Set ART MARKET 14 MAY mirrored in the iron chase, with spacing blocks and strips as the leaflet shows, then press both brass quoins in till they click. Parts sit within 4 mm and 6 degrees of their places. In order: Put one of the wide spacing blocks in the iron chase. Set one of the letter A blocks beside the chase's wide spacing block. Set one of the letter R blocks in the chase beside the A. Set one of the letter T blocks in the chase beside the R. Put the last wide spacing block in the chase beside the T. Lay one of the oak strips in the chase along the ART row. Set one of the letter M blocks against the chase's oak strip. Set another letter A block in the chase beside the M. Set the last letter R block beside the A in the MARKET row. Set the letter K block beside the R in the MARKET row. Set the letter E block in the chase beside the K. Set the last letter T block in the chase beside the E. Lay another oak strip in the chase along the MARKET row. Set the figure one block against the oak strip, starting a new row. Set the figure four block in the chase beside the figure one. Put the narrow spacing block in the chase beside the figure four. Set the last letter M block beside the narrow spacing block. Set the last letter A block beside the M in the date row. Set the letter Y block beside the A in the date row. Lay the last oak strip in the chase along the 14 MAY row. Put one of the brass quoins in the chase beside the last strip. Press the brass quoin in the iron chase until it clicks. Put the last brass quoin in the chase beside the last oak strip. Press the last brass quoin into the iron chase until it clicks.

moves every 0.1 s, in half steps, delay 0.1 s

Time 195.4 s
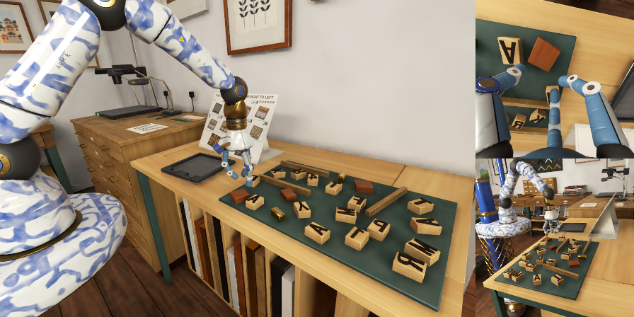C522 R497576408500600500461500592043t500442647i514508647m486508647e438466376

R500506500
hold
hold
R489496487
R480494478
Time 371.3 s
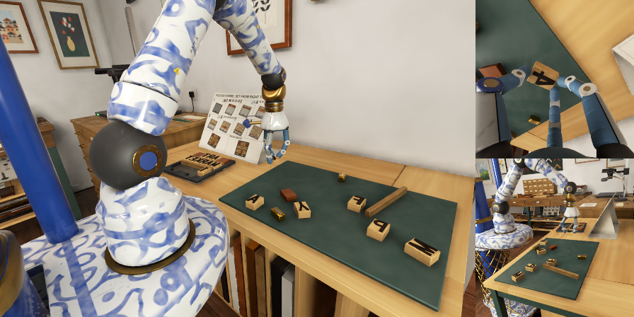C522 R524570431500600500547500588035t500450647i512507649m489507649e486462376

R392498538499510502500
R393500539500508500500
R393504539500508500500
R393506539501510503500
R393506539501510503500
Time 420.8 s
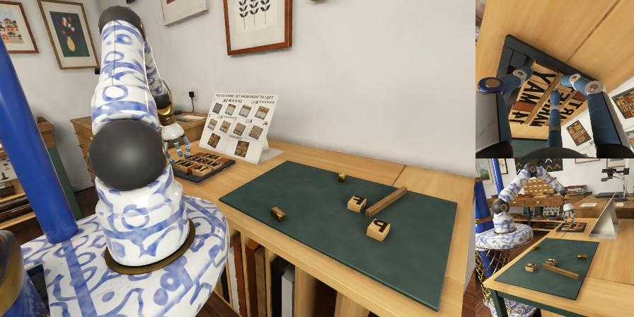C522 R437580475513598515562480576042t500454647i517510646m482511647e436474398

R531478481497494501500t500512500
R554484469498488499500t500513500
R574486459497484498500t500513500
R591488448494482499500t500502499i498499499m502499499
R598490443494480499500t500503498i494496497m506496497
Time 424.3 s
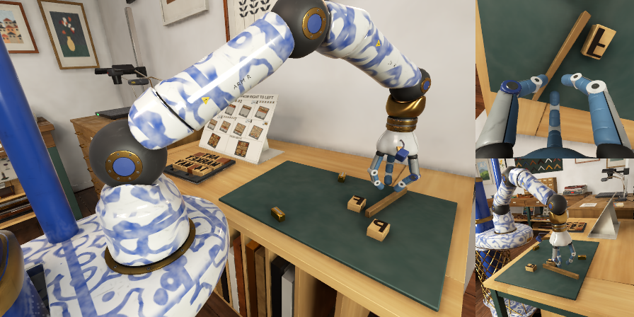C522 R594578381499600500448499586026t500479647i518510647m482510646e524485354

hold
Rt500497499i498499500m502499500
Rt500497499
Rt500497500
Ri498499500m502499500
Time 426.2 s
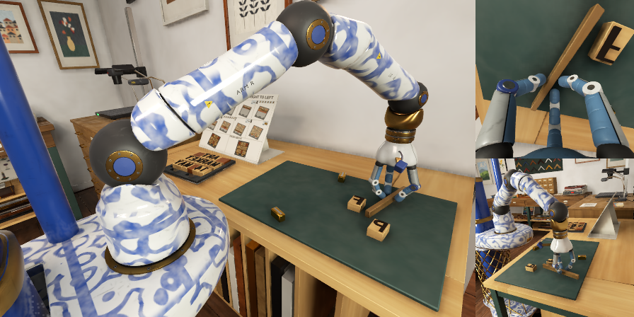C522 R595585380500600500448500586021t500475647i514508647m486508646e526489355

hold
hold
Rt500503500i498499500m502499500
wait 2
Rt500503500i498499500m502499500
Rm502499500
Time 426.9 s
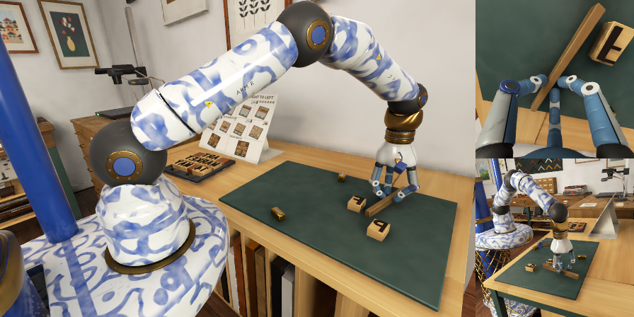C522 R595585381500600500448500586017t500478647i512507647m488507646e526489355

Rt500503500i498499500
Rt500503500i498499500m502499500
Rt500503500i498499500
Rt500503500
Ri498498500m501498500
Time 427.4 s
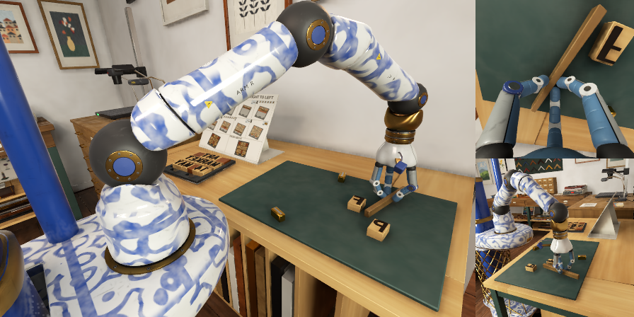C522 R595585380500600500448500586012t500481647i510506647m490506647e526489355

Rt500503500i498497499
Ri498496499m501497500
R500498500i498496498m502497499
R500484500
R500468500
R497460501
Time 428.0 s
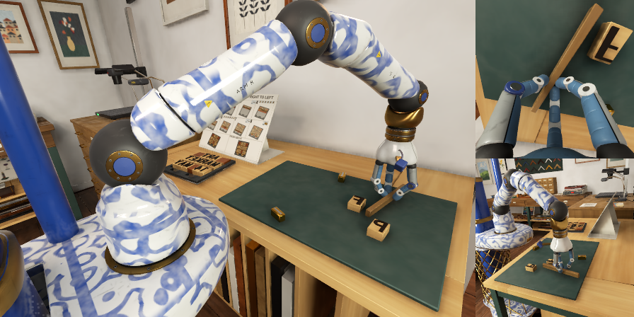C522 R595583381500600500448500586011t500480648i509505647m491505647e526488355

R491460504502502501500
R479466509502506501500
R466474515500508500500
R443480528500514500500
R418486539499520502500
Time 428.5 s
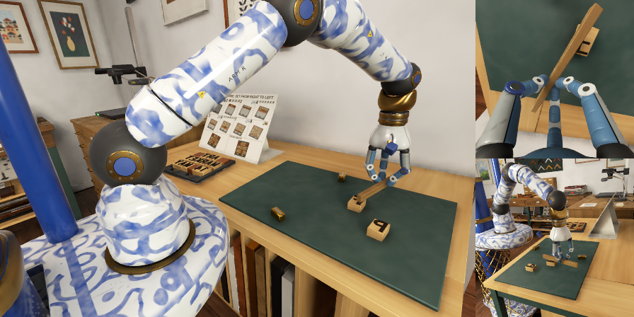C522 R589574383500600500453500588010t500480649i508505647m491505647e521481354

R404488545499522502500
R397488550501524503500
R391490551501526503500
R391494551499526502500
R390496553501526503500
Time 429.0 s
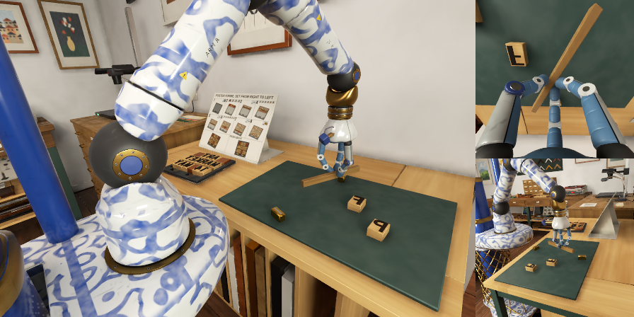C522 R561571397500600501475500597010t500480649i508505647m491505647e505466360

R392494554501526503500
R390496553501526503500
R390498553500526504500
R391498551498526503500
R391498551499526502500
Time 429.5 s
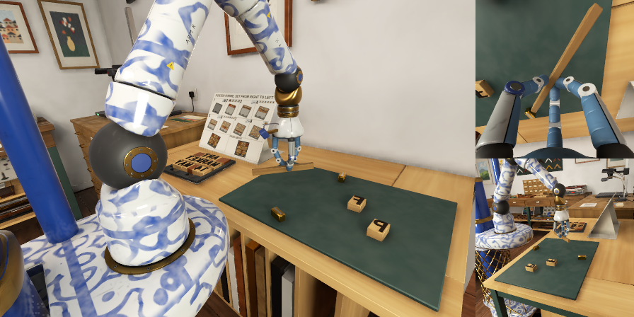C522 R531570412500600501500499600010t500480649i508505647m491505647e488457365

R390500553501526503500
R390500553501526503500
R391500551501526503500
R388502552501526503500
R393504552501526503500
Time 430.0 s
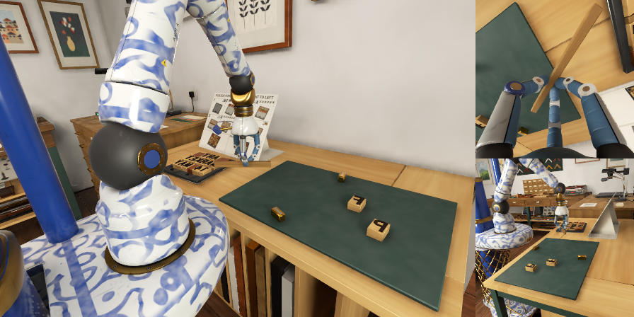C522 R500570426500600501525499597010t500480649i508505647m491505647e475454370

R390506553501526503500
R391506551501526503500
R391506551501526503500
R389508550499526502500
R394510551499526502500
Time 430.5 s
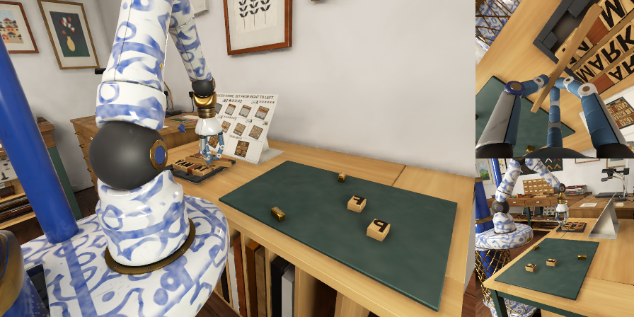C522 R470572441499600501549500587010t500480649i508505647m491505647e464456378

R406512546502522501500
R422512537502518501500
R445514524501514503500
R466514515502508501500
R486508508
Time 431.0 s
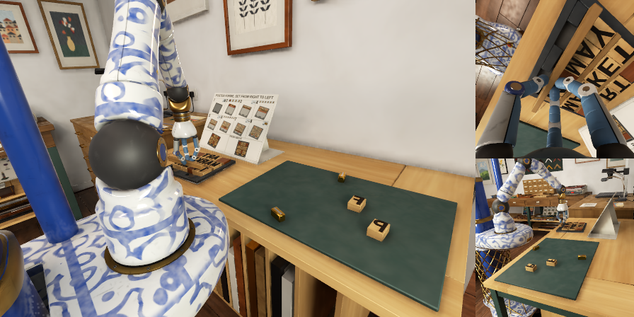C522 R449576451499600500563500577010t500480649i508505647m491505647e453462387

R496502503502500501500
hold
hold
hold
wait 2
R501512498501504503500
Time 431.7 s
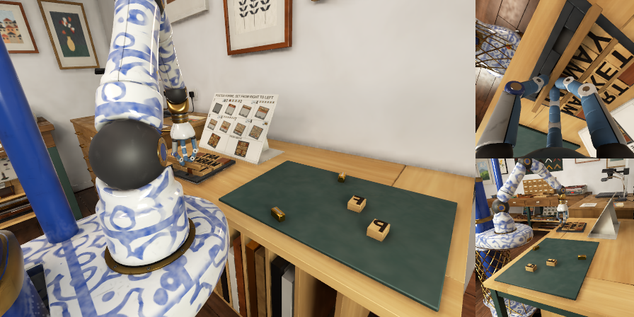C522 R447577452499600501564500577010t500480649i508505647m491505647e452462388

R501524498501506503500
R502526501
R502520501
R503510504
R504504505
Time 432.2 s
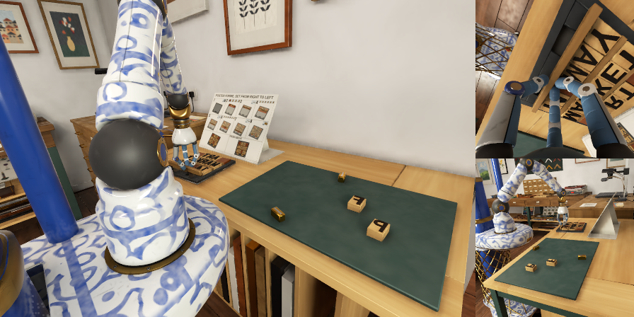C522 R448582452498600502566500575010t500480649i508505647m491505647e453465391

R504500505
R504500505
hold
hold
hold
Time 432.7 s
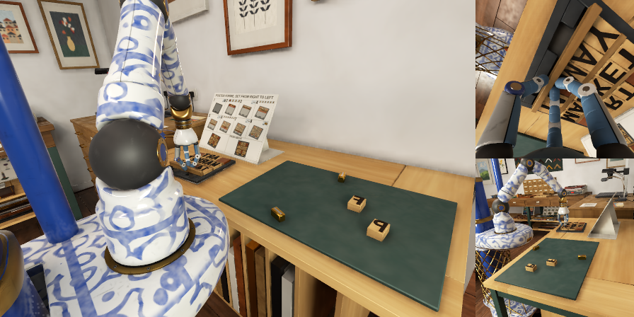C522 R449583453497600502566500575010t500480649i508505647m491505647e453465392

Rt500498499i500501500m501500499
Rm500500499
Rt500498499i501501500
R500498500t500498500
Rt500497499
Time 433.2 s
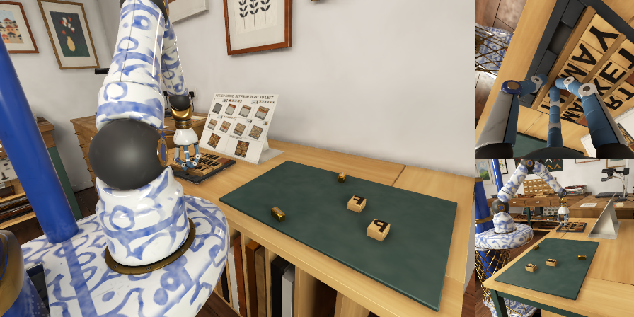C522 R449583453498600502566500575012t500478648i509505647m491505646e453465392

Ri500499500
Rt500498499
Rt500497499
hold
Rt500497500
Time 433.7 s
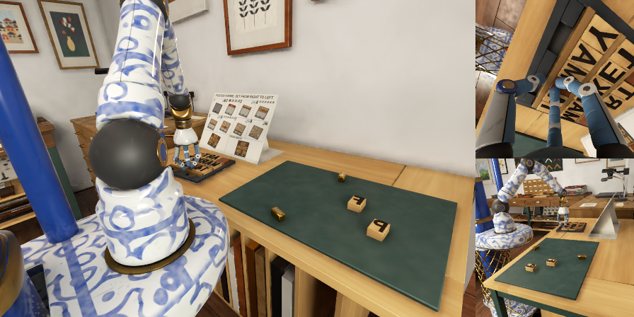C522 R449582453498600502566500575015t500474646i509505647m491505646e453465392

Rt500496500
Rt500495500
R500500500498500499500
R496494495497498496500
R491490492497496496500
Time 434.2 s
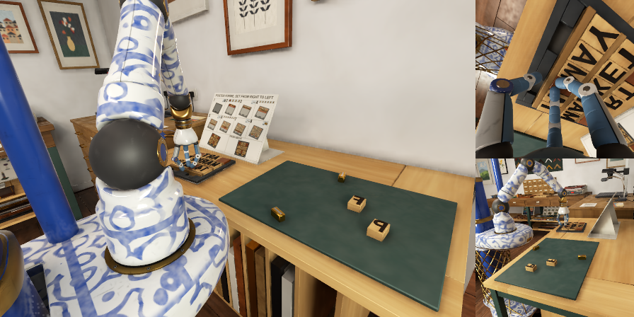C522 R449582453498600501566500575019t500468646i509505646m491505646e453465392

R488492489
R488500489
R492504493
R497506496
R504504497
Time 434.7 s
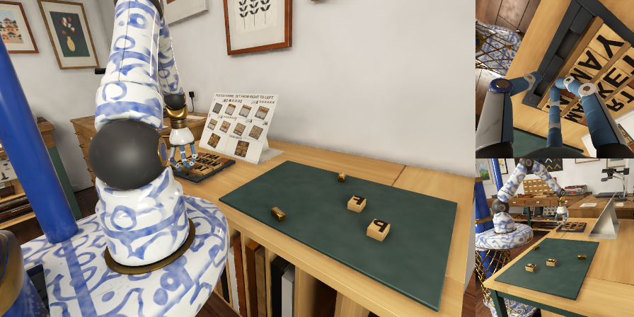C522 R446582451500600500564500576019t500468646i509505646m491505646e451464391

R506502497
R507502495
R506502497
R504504497
R501506498
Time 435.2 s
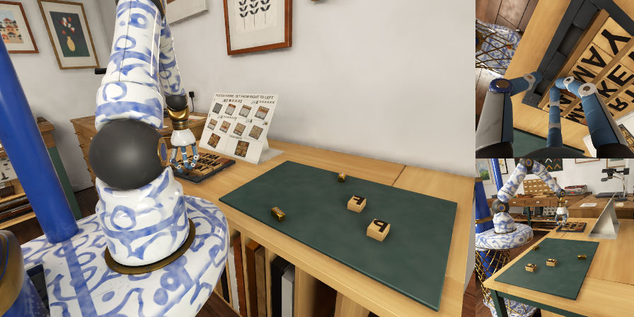C522 R447583450499600500564500576019t500468646i509505646m491505646e452464391

R500504500
Rm501500500
Ri500501501m502499500
Ri499501501
R500500500
R500492500i499502501m500501501
R501484498i500503500
R502476497i500501499m499501500
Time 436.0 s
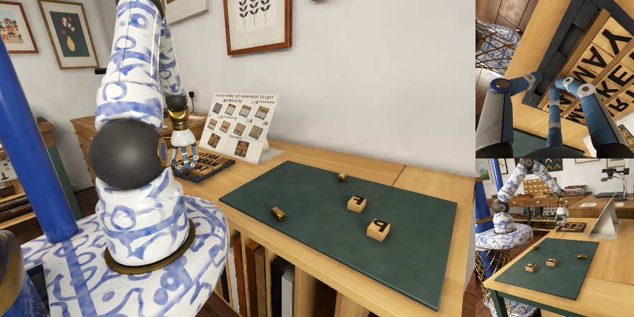C522 R447583450499600500564500576017t500468646i508505647m493504646e452464390

R507472492i501499500
R516474484498502499500
R526476473498504499500i501499500
R543478455500508500500
R559480439500512500500
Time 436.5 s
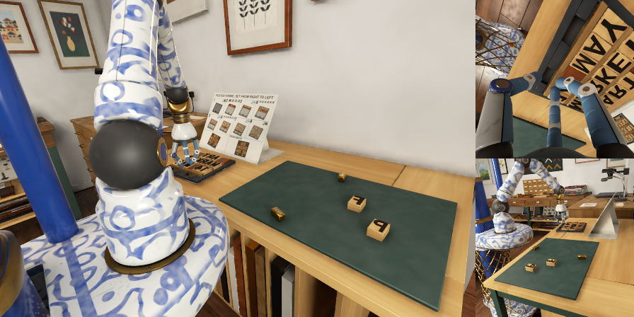C522 R451576446500600500566500575019t500468646i509505647m492505646e453460385

R573484426500514500500
R581488417498514499500
R582490415498514499500
R582492415498514499500
R582494415498514499500
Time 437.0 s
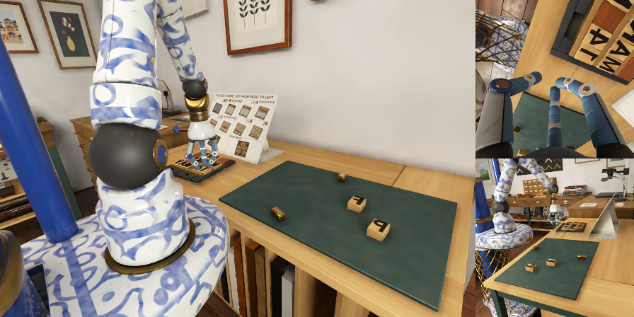C522 R471572425500600501575500567019t500468646i509505647m492505646e459451369

R583496413498514499500
R583498413498514499500
R584500416498514499500
R584502416498514499500
R583506413497516498500
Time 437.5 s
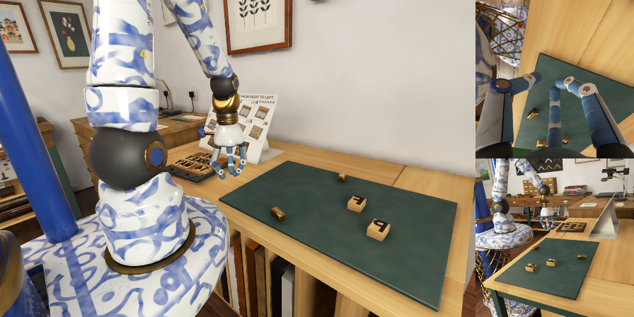C522 R493571401499600501583500556019t500468646i509505647m492505646e464447356

R583508413497516498500
R582510415498514499500
R574512425498512499500
R562514438497510498500
R545516456497508498500
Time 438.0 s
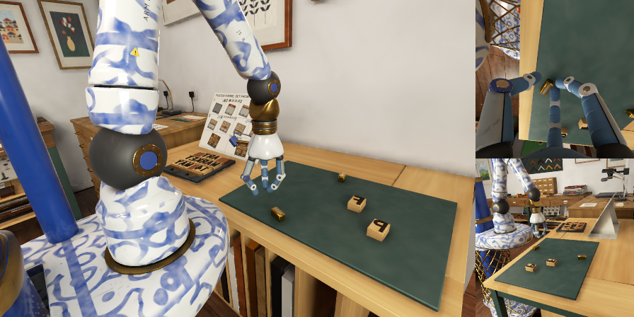C522 R514573379499600501590501544019t500468646i509505647m492505646e471447352

R527516472
R514510487499502497500
R505504496
hold
hold
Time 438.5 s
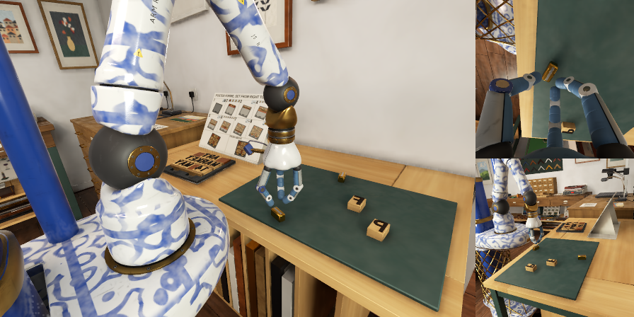C522 R521576372500600500591500540019t500468646i509505647m492505646e475449353

Ri502501500m498501500
hold
hold
Ri502501500m498501500
hold
Ri502501500m498501500
Ri502501500m498501500
Rm498501500
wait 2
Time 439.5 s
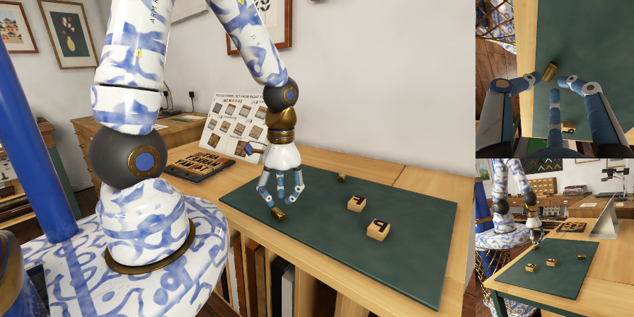C522 R521576372500600500591500541025t500468646i513507647m487508646e475449353

R502514501e507506516
R502528501
R501532503
R498530499
R499522497
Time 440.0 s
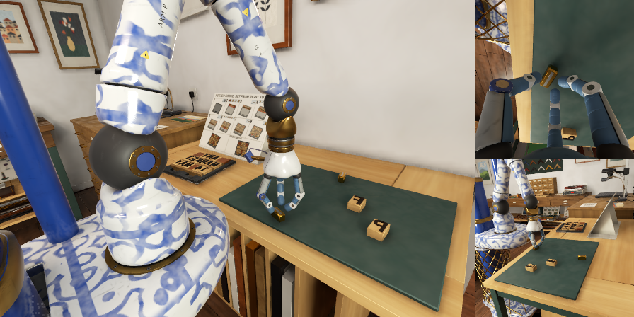C522 R521582372500600500591500540026t500468646i513508647m487508646e479451357

R500512500
R500506500
hold
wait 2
Rt500503501i497499500m502498500
hold
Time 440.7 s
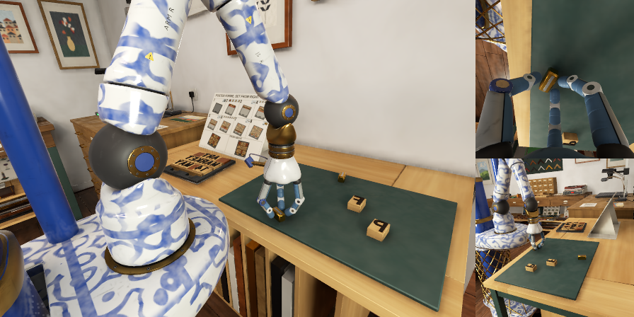C522 R521585372500600500591500541026t500468646i513508647m487508646e482452359

Rt500503501i497498500m502498500
Rt500504501i498498500m503499500
Ri498498500m503499500
Rt500504501
Rt500504500
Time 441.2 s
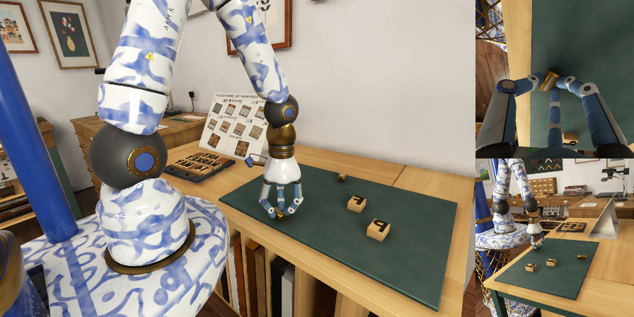C522 R521585372500600500591500541017t500472648i509505647m491506647e481452359

Rt500504500i498499499
Rt500504500i497498499m501498500
Rm502497500
Rt500504500i497497498m502496499
Rt500504500i497496498
R500498500m502495498
R500484500
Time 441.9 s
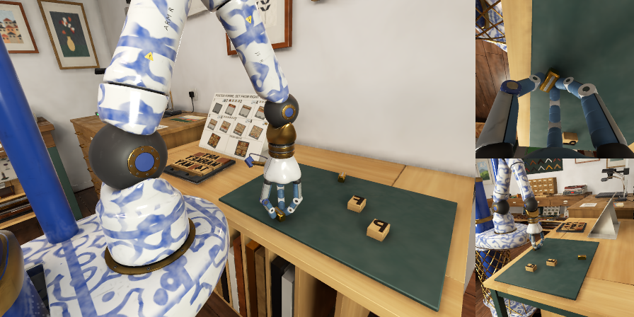C522 R521585372500600500591500541015t500473650i508505646m491505647e481452359

R499470502
R496460503500498500500
R492458507
R484464516501498503500
R474470529501494503500
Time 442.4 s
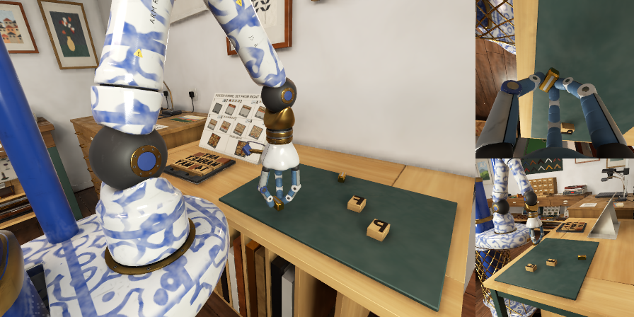C522 R520576373500600500591500542014t500473651i507504646m491504647e475449354

R457478549502490501500
R435484567502488501500
R421486580501486503500
R413488589503484504500
R412492593503484504500
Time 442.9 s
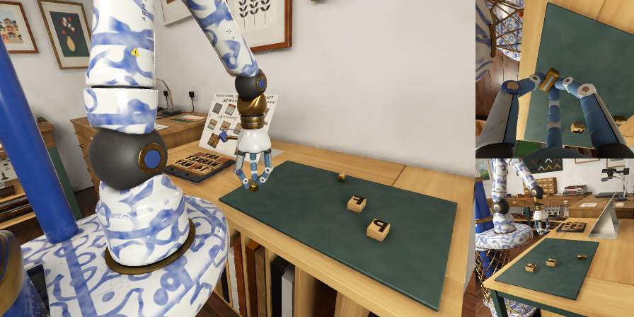C522 R504571390499600501586500551014t500473651i507504646m491504647e466447352

R412496591503484504500
R412500591504484505500
R412502593504484505500
R412502593503484504500
R410504592503482502500
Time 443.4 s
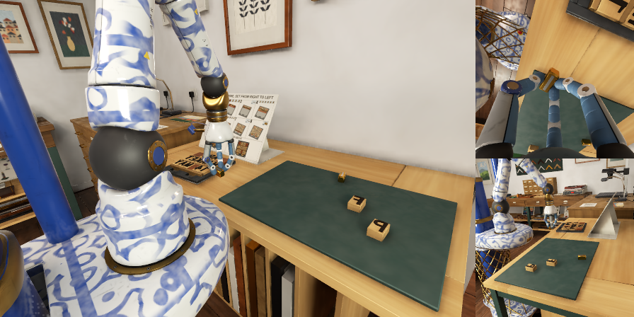C522 R478570418497600502576501565014t500473651i507504646m491504647e461449363

R410510592505482503500
R413512589504484505500
R423514581504486505500
R438518566505488503500
R456520546503492502500
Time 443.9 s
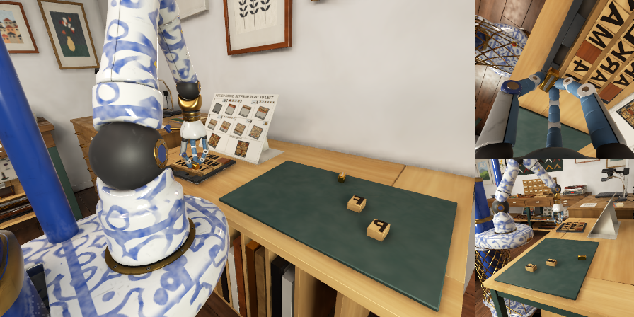C522 R457573439495600503567501575014t500473651i507504646m491504647e458454376

R472518530502494501500
R488510514
R497504505
R500500500502500501500
hold
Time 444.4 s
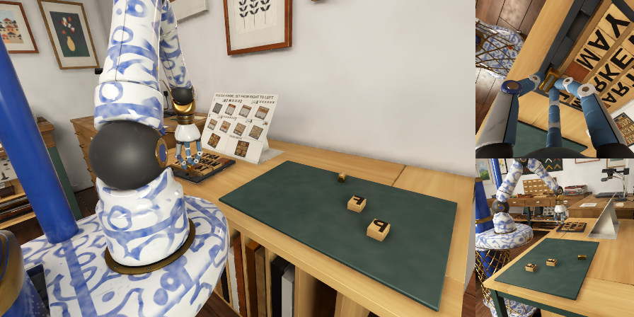C522 R452577445495600504564500577014t500473651i507504646m491504647e456458383

hold
hold
hold
R501512498504498505500
R504524497508494507500
R505524498504494505500
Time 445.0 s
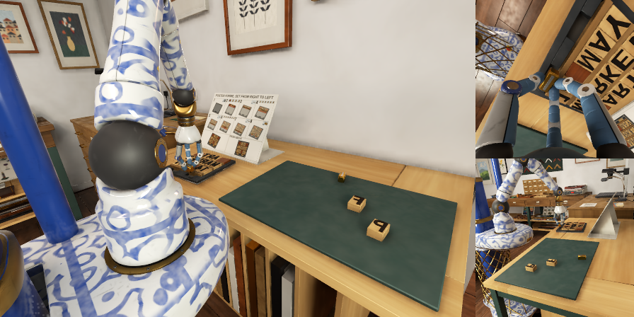C522 R452579444492599506563500578014t500473651i507504646m491504647e457458383

R503522499501498503500
R501514503
R500506500
R501500498
R504500497497500496500
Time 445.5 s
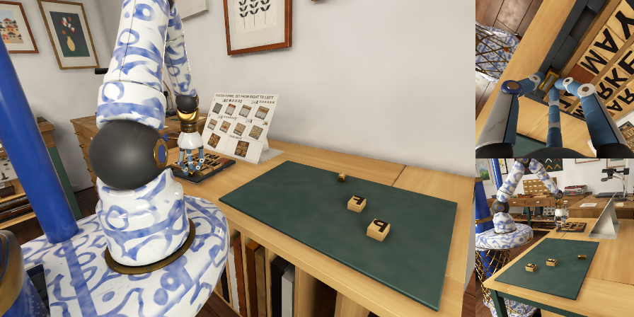C522 R453583444490599507561500579014t500473651i507504646m491504647e459460385

R500502500491502488500i503501501m500502500
R494502503486502483500i504502501m500503500
R495502504491500488500i504502501m499504500
R500502500496500495500t500505499i503500501
Rt500505499i502498501
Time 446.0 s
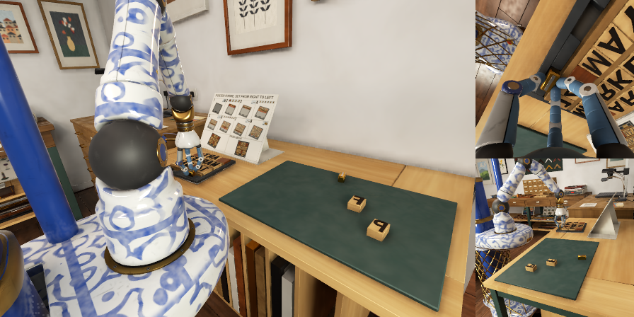C522 R452583445500600500562500578016t500474650i509506647m492506646e453462388

Rt500506499m498501501
Rt500497499i504500501m498503500
Ri504500500
Rt500497499
Rt500497499m498503500
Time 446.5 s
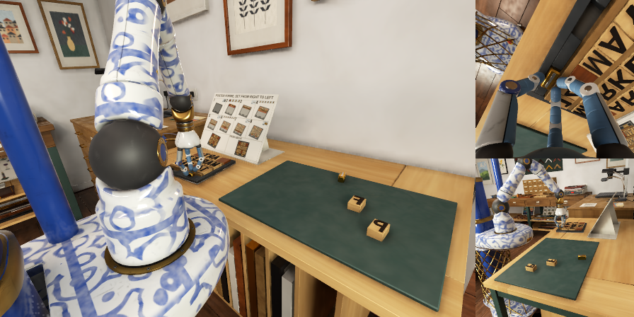C522 R453583444500600500562500578018t500472650i511506646m492507645e453462388

Rt500495500i503502501m498503500
Rt500494500i503503501m498503500
Rt500493501i502504502m497503501
Rt500494501i501504502m496503502
Rt500496500i499503501m494503503
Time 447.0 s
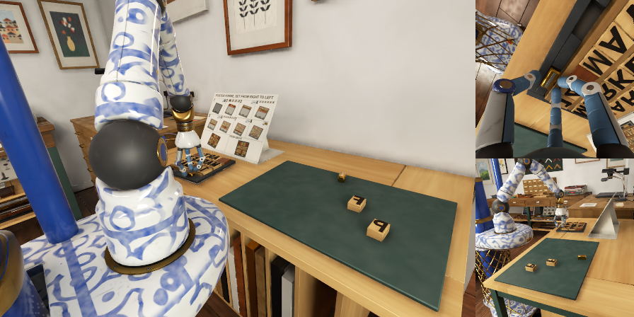C522 R453583444500600500562500578026t500464650i512507647m491508644e453462388

Ri498503501
Rm494503503
R502502501
Ri499502500m495504502
R502502501
R500494500500504500500i501501499m496505502
R497486496500506500500i502501500m496506502
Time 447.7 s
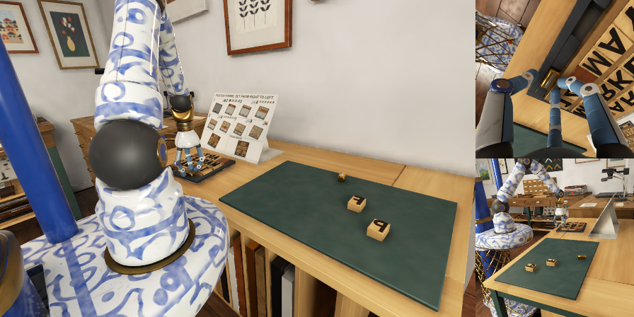C522 R452583444500600500562500578029t500461649i510508647m487509646e453462388

R487488486i502500500m498506501
R482494479t500502499i501499500m501499500
R488502484t500504498i501499500m502495499
R495510493t500504498
R500514500t500504499i501500500m501496500
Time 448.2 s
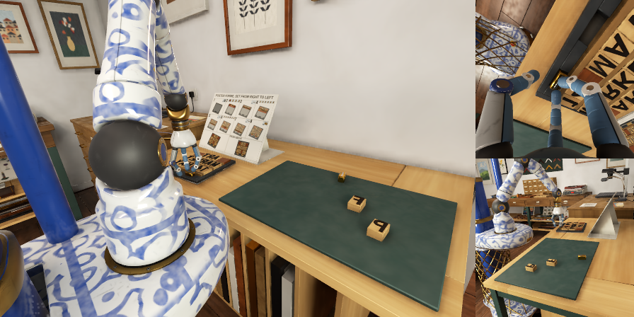C522 R450582441500600500564500577029t500464648i512508647m486511647e452460385

R500514500t500503499m501498500
R500524500i502501500
R498530499i503503501
R497530498i502504502
Ri499505501
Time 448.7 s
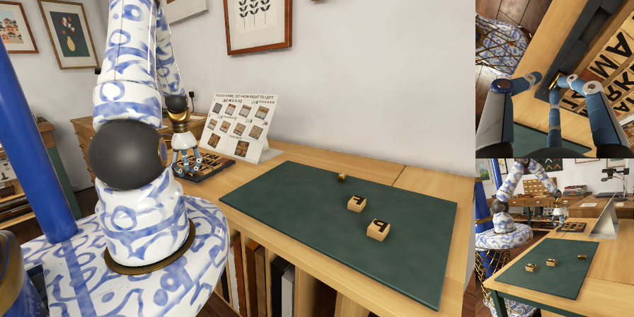C522 R450583441501600501564499577025t500468647i513506645m486508645e451461386

R497528498i497504501
Ri495503500m500500501
hold
hold
R497512496
R497496496
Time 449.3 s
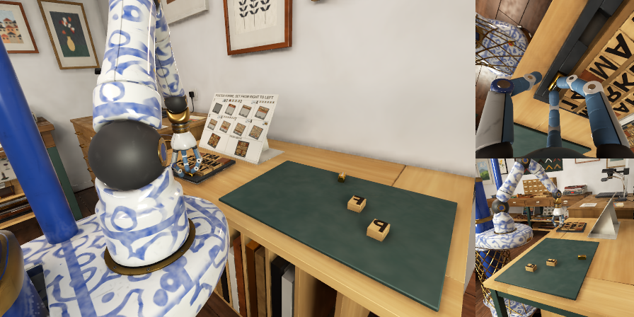C522 R450583441501600501564499577025t500468647i512506644m485508644e451461386

R502480497499502502500i501500501
R509464496499504502500i503499502
R524466495499508502500i504499502
R538474494500512500500i503501502
R561480489500518500500
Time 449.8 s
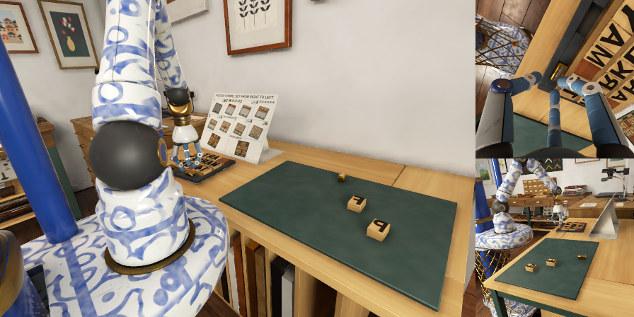C522 R453577440500600500567500574025t500468647i512507646m486508645e452458382

R586484482500526500500
R606486479500532500500
R616488478498536499500e526496490
R619492475498538499500
R617494476500536500500
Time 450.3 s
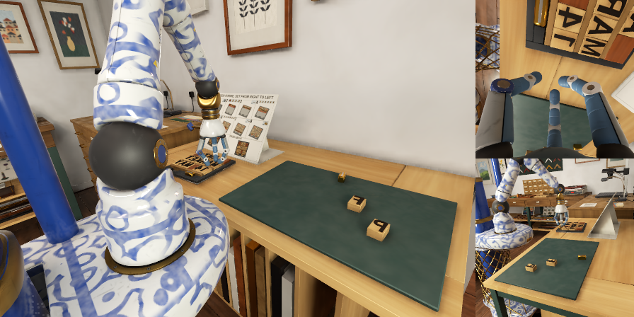C522 R480572435499600500585501552026t500468647i513508647m486508645e460455377

R619494475501536498500
R620496473499538497500
R618496474498538499500
R618498474500536500500
R618500474501536498500
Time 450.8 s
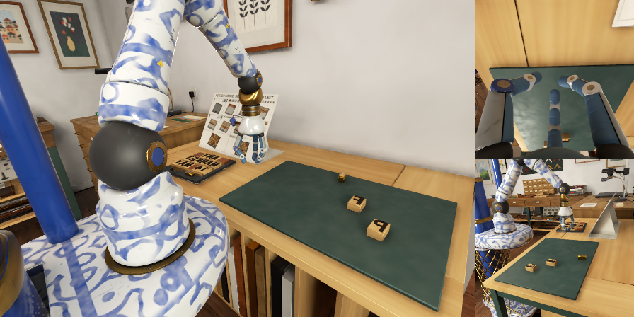C522 R512571427499600500598501518026t500468647i513508647m486508645e471458378

R619500475499536497500
R617502476499536497500
R618504474501538498500
R618504474501536498500
R618506474501536498500
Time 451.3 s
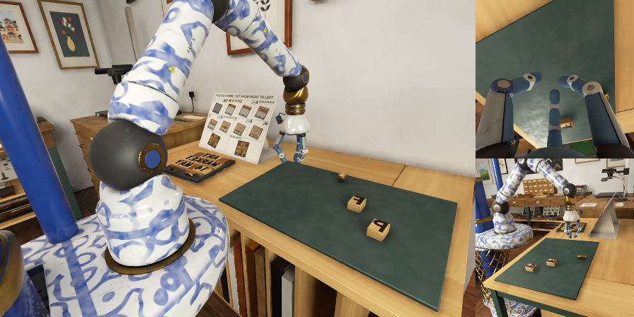C522 R545571420500600500598500482026t500468647i513508647m486508645e486465382

R617508476501536498500
R614510477501536498500
R601512479501532498500
R586514482501526498500
R559516489501518498500
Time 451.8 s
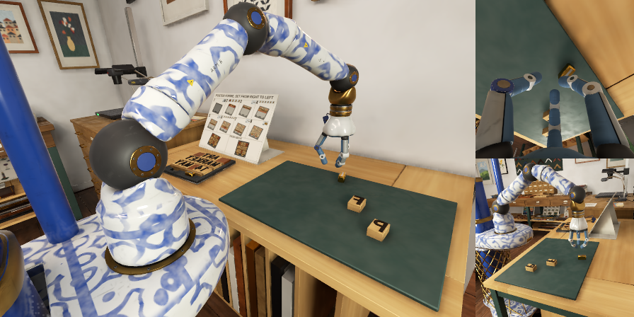C522 R576574413499600499588500452026t500468647i513508647m486508645e504481384

R535516494501512498500
R517510498
hold
hold
hold
